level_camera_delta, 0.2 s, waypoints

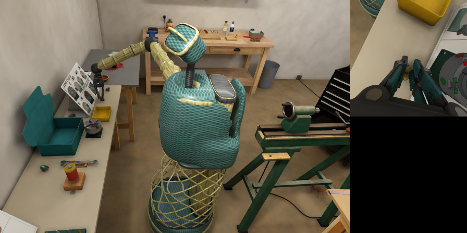R -561 1004 1546, 8 96 -26, -96 1 -27, 16. Base. Camera 1054, 4 61 80, 100 -6 0

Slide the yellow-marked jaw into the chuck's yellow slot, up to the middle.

R500484500500500500484 B500500500
